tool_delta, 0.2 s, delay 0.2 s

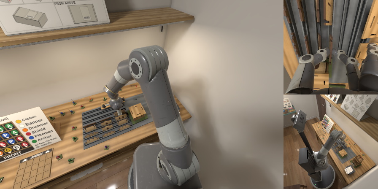R -191 751 442, 0 100 0, -39 0 92, 0, tips 0 -13 175, 30 115 165, 0 10 177, -30 118 163. Base. Camera 1645, 0 77 64, 100 0 0

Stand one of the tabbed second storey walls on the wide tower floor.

R487491416499500500500t500512495i500491506m500481491r500487509 B500500500
